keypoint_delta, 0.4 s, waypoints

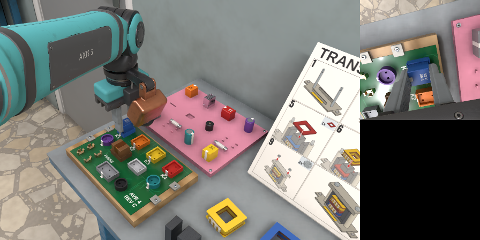R -106 491 586, 0 100 0, 73 0 69, 27. Camera 541, 2 63 77, 100 -4 0

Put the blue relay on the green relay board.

R500498500490501490512501510
